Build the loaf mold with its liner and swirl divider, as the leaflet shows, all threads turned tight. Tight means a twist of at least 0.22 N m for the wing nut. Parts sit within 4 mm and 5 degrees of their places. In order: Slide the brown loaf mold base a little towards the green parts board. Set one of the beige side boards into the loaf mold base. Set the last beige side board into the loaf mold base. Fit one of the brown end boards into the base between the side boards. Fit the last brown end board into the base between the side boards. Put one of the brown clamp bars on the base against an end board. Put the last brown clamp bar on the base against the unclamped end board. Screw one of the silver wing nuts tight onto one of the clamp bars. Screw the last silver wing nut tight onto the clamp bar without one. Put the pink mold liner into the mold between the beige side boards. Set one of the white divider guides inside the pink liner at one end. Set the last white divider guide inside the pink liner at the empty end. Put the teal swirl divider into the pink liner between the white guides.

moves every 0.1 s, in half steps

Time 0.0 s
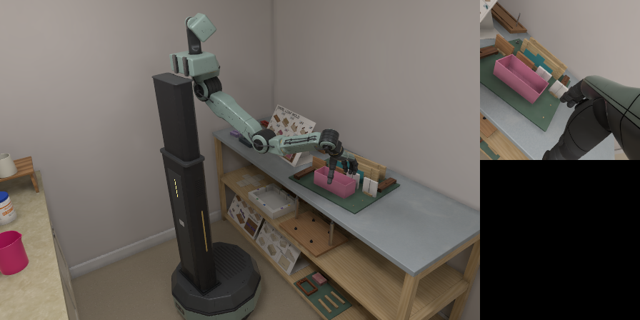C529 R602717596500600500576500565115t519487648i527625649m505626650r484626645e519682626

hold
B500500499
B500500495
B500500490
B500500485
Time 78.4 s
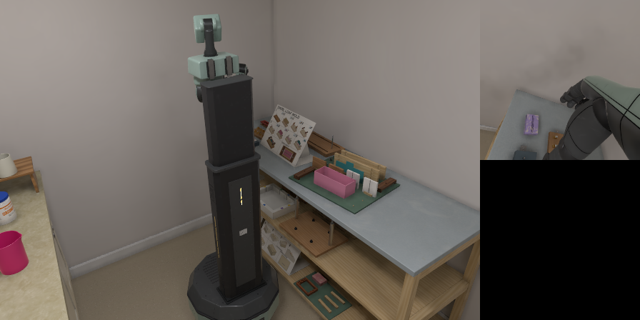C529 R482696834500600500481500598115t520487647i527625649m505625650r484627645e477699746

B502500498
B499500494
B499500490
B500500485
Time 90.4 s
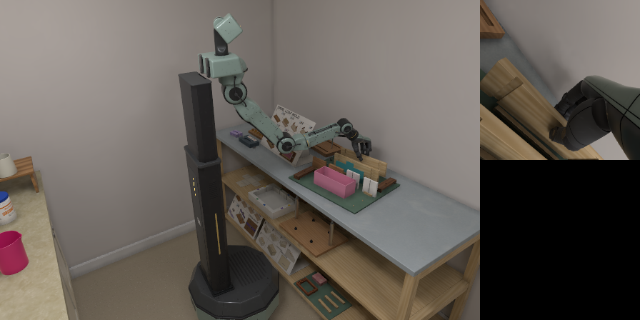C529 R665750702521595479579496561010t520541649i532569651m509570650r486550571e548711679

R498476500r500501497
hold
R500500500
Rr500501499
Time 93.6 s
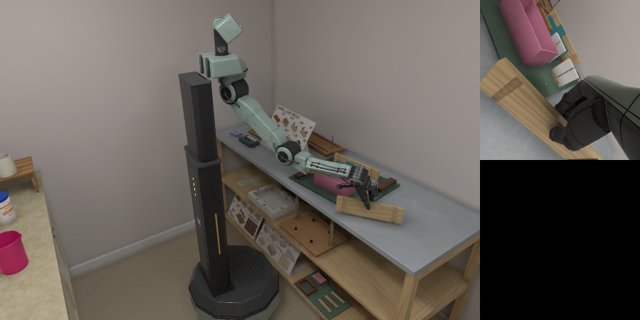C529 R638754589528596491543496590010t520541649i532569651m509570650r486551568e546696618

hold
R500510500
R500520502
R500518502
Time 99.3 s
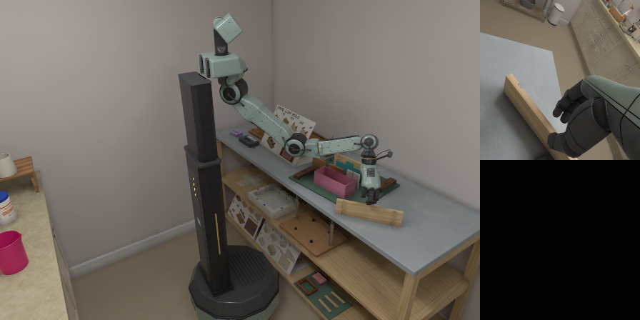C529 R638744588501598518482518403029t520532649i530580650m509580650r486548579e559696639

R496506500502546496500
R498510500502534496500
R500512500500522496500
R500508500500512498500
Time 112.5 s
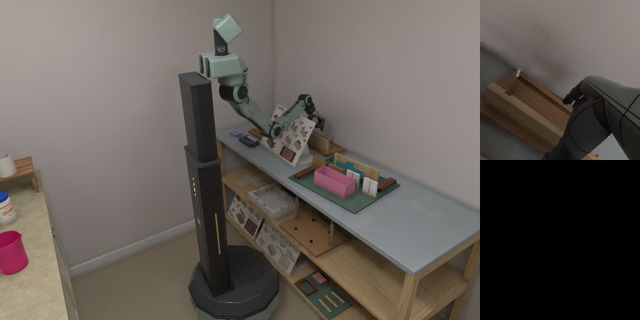C529 R612744793492600497589509545082t519487647i519624649m508552592r486548579e533707718

R507476485500498498500t500510501i500496501m500501498
R515462467t500512501i500494501
R523464442500496498500t500511500i500494500
R530474422498496498500t500510500i500494499
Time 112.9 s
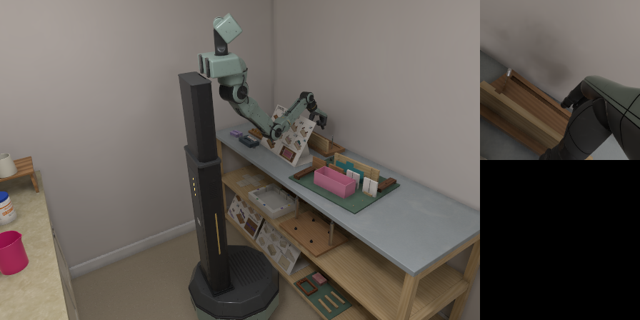C529 R615738785493600497588507547063t520501649i520612652m508553590r486548579e535709714

R535482415498496496500t500510500
R537484413498496496500t500511500
R537486413498496496500t500511500i500497499
R535488415498496496500t500510500i500493500
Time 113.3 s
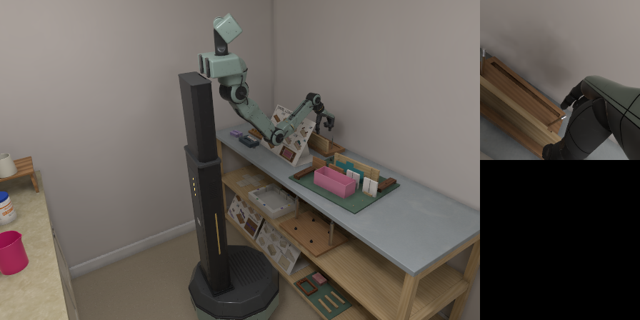C529 R623734766497600496587504549048t520514649i520608650m508553590r486548579e537712705

R535490415498496498500t500510500i500490500
R537492413498496498500t500509500i500490500
R540492409498496496500t500508500i500490500
R540492405498494496500t500508500i500490500
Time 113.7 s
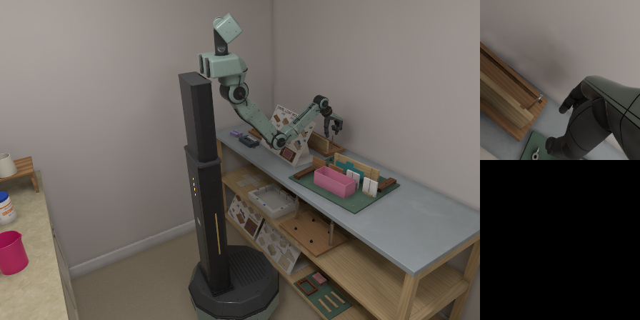C529 R631732746500600495585502552030t520525649i520596650m508553590r486548579e539714695

R542494399498494496500t500507500i500489500
R545496393500496494500t500502500i500489500
R547500388500496494500t500503500i500494500
R548504386498494494500i500494500
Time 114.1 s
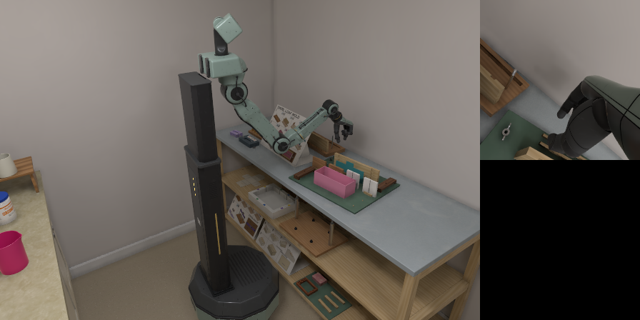C529 R641731723504600496583499556018t520531649i520583650m508552589r486548579e543715684

R550510386498494494500t500503499i500495499
R547518388498494494500t501509498i502489498m500500497r500501498
R540532403498496494500t499500500i500499500m500500501r500500501
R530546426500496496500t500498501m500500501r500500501
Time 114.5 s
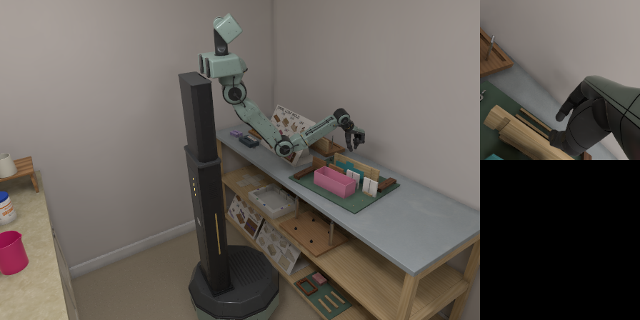C529 R651736698509599495580496560008t520537648i521576649m508552588r486549578e546714673

R517546459
R507536487t500498500
R500518498
hold
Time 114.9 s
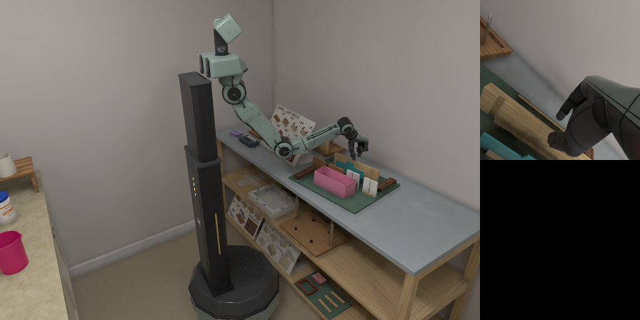C529 R653744693509599496579495561014t520533649i520579650m508552590r486548580e545714670

hold
hold
R500514500
R500528500
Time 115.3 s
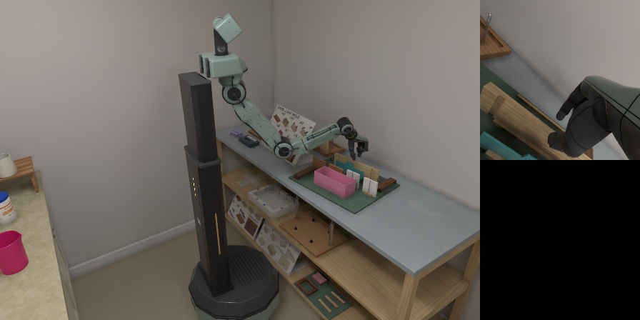C529 R653744693510599495579495561014t520533648i520579650m508552590r486548580e545714670

R500538500
R500540500498500498500
R500538500
R500530502
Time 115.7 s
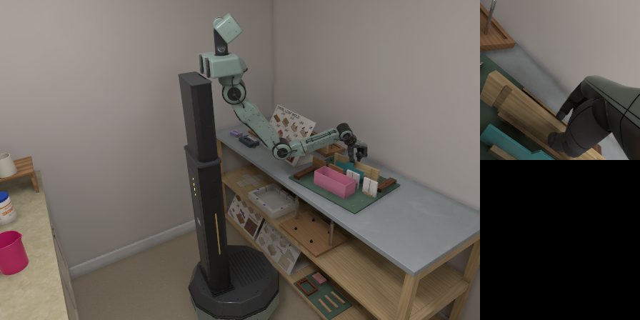C529 R653753693510599495579495561014t520533648i520579650m508552590r486548580e543716671

R500516500
hold
hold
hold
Rt500503500i500496500
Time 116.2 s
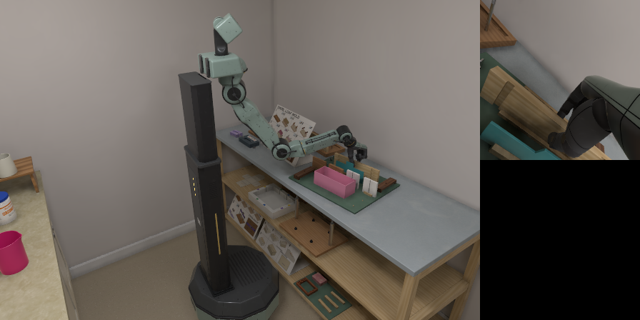C529 R654755693510599495579495561014t520533648i520579650m508552590r486548580e542716671

Rt500505500i501495500
Ri501494500
Rt500504500i501494500
Rt500503500i500495500
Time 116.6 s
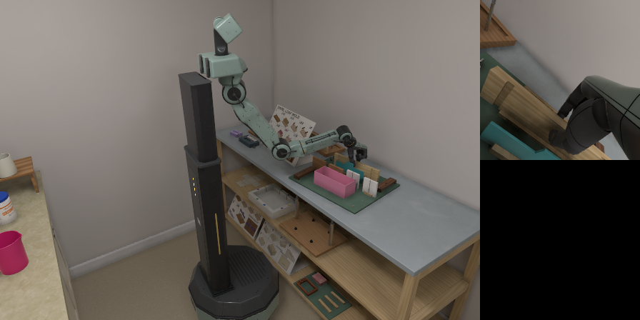C529 R654755693510599495579495561006t520538648i521573650m508552590r486548580e542716671

Rt500503500i501494500
Rt500504500i501494500
Rt500503499i501495498
Rt501511497i502489496m500500497r500500497
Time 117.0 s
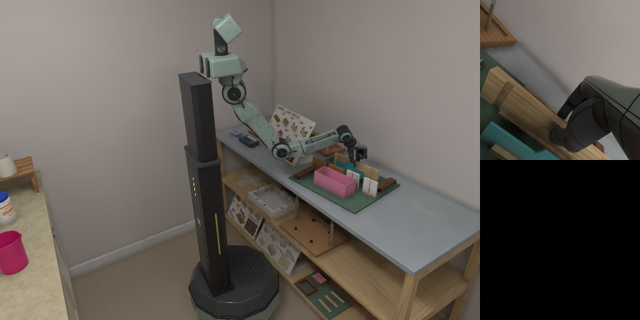C529 R654755693510599495579495561003t520539649i522569651m508552590r486548580e542716671

Rt502518494i503483493m500500496r500500496
Rt502518494i503482493
Rt501519494i502481493m500500496r500500497
R498492502i502481493m500500496r500500497
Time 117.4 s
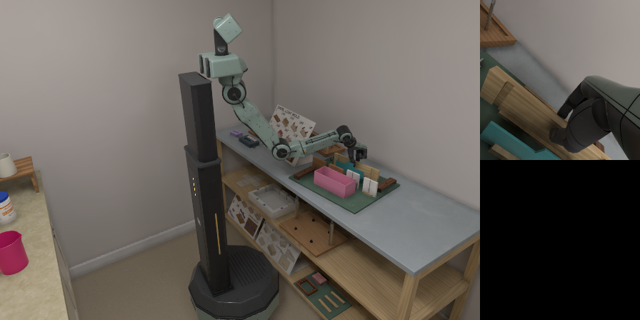C529 R654755693510599495579495561001t520540648i522569650m508553585r486548576e542716671

R500478502t502518494m500500496r500500497
R500466500m500500496r500501497
R500464500m500500496r500501497
R500470500
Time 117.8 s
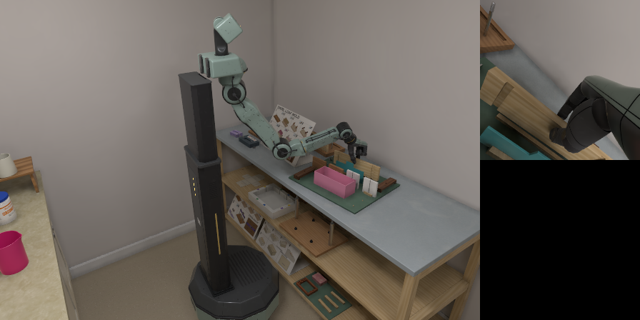C529 R653749693510599495579495561001t519540648i522568650m508553580r486549571e543716671

R500484500m500500497r500501497
hold
Rm500501498r500501498
hold
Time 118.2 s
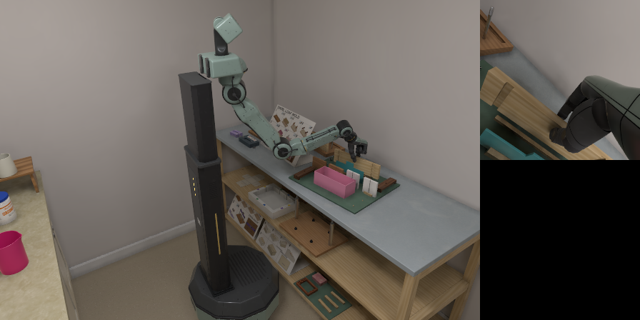C529 R653748693510599495579495561001t519540648i522568650m508553577r486550568e544715671

R500486502
R500462506
R496442526500502500500
R494432554
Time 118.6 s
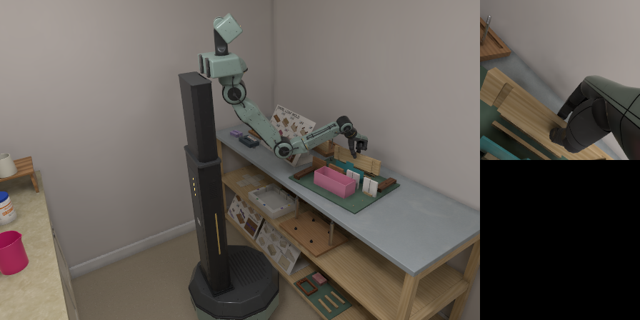C529 R653741695510599495580495560002t519540648i522568650m508554576r486551568e545714672

R489434581502502502500
R488442599502504502500
R487454605500506500500
R487458609500504500500
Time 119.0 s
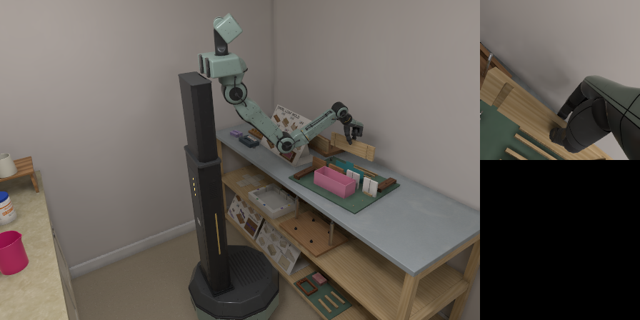C529 R651728716510599495582495558002t519540648i522568650m508554576r486551568e548711682

R485464611502504500500
R487470613502504500500
R489474615502504500500
R489480615502506498500
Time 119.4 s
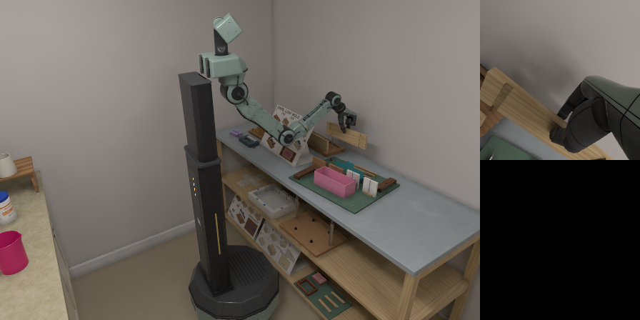C529 R648721741509600496584495555002t519540648i522568650m508554576r486551568e550706695

R487488615500506498500
R485496615500506498500
R481504615502506498500
R475516610500506498500
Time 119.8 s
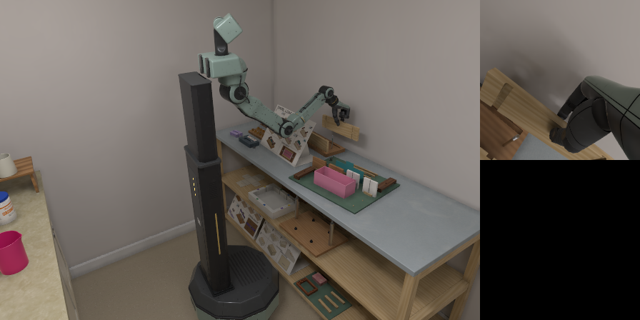C529 R645721767509599495586494550002t519540648i522568650m508554576r486551568e549700709

R471528608500506498500
R469538606500506498500
R470548600500506500500
R470558594500506500500
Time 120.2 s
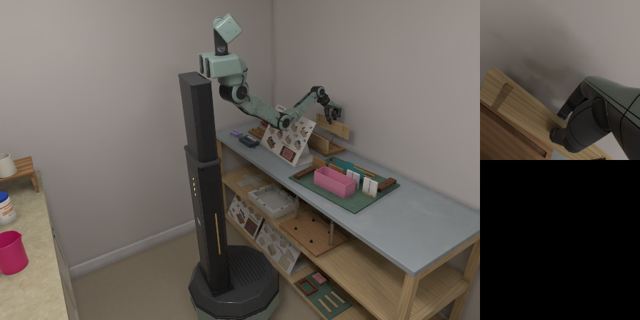C529 R639729790509599494589495546002t519540648i522568650m508554576r486551568e546694721

R477566578500504500500
R483570559500502500500
R489562535502502500500
R497544516
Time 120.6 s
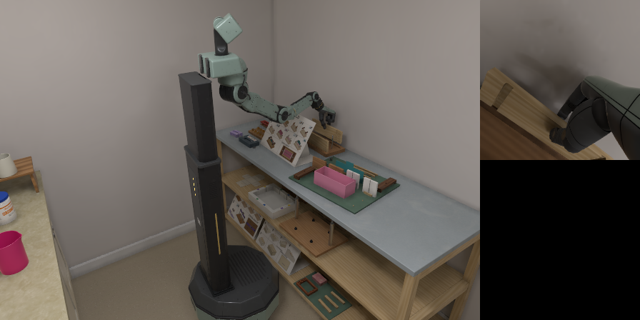C529 R635744804508599493590496544002t519540648i522568650m508554576r486551568e545688730

R502524502
R500510496
hold
hold
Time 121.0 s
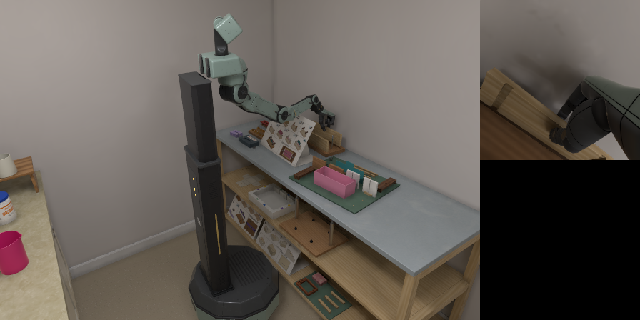C529 R635747805508599494590496544002t519540648i522568650m508554576r486551568e545688730

Rt504519494m500500499r500501499
hold
hold
R500496498
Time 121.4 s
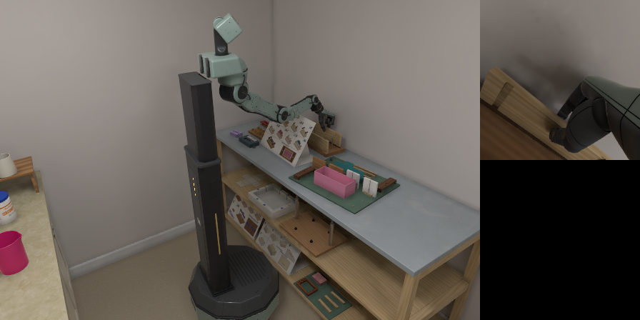C529 R635747805508599494590495544002t520540648i522568650m508554576r486552567e545688729

hold
hold
hold
R502504500496500498500
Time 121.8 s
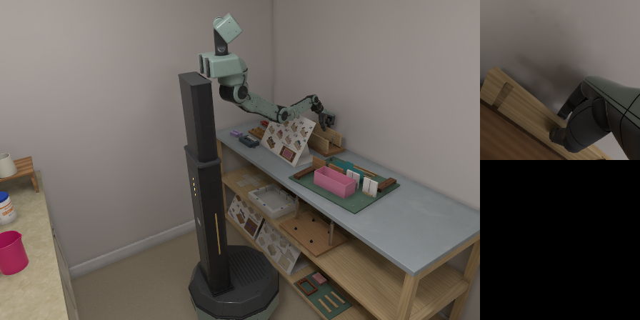C529 R635747804508599493590495544002t520540648i522568650m508554576r486552567e545688729

R502510498492500497500
R498512500
R498510500
R498508500500500498500
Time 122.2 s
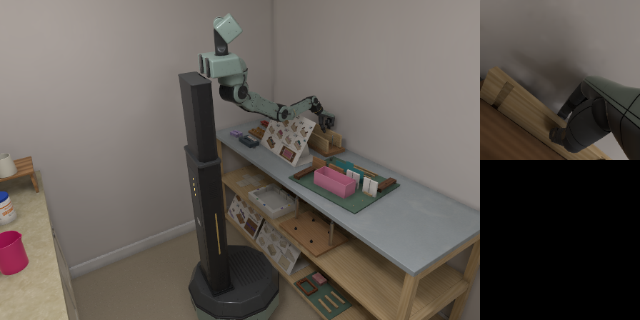C529 R635750804509599490590496544002t520540648i522568650m508554576r486552567e545686731

R500508500
R498506502
R498502504
R498502504502500500500
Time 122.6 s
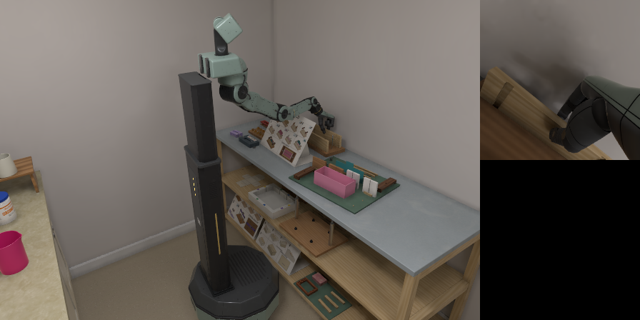C529 R635752805510599490590495544002t520540648i522568650m508554576r486552567e545686731

R500502500
R502504496502500502500
R500504496504500502500
R500502498
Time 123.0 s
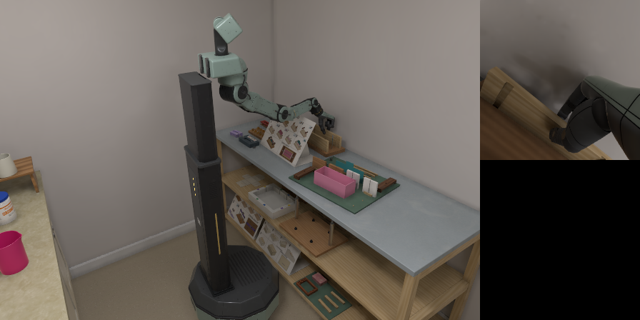C529 R635753804509599493590495544002t520540648i522568650m508554576r486552567e545687730

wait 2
R500500500t502514496i502486495
Rt501505499i501495499
Rt500499500i500501500
hold
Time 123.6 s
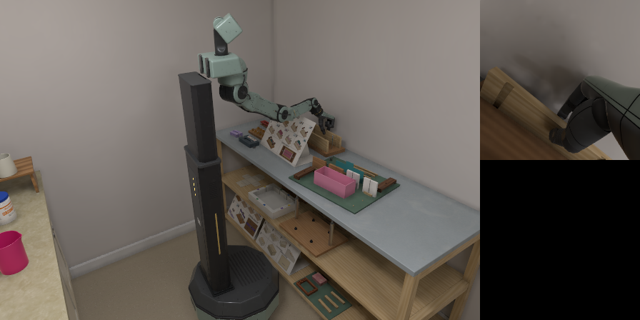C529 R635752804509599493590495544004t520539649i522570651m508554575r486552567e545687730

Rt500499500
Ri500501500
Rt500498500i499503500
Rt501493499i499509499m500499503r500499504
Rt500493500m500499505r500499506
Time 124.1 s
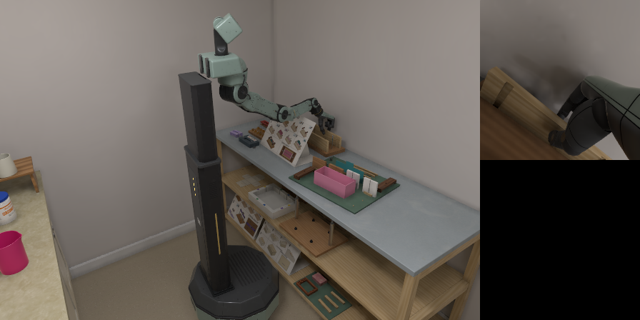C529 R635753804509599493590495544011t520534648i521576650m508553577r486551569e545687730

Rt500497500i499505500m500499509r500499506
Rt500501500m500499508r500499506
Rm500501505r500499506
Rt500502500i500499500m500500503r500498505
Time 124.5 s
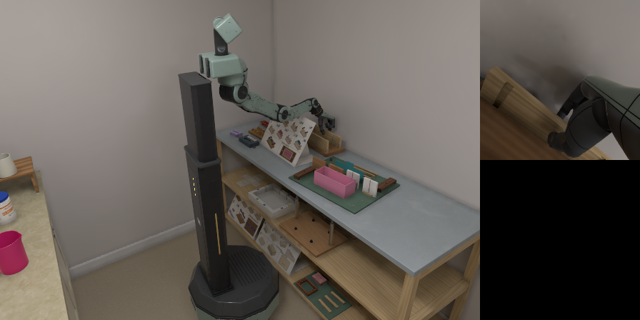C529 R635753804509599493590495544014t520533648i520579650m508553586r486549578e545687730

Rm500500503
Rm500500503
R500496500
R500474500
R500452496t500499500m500500501
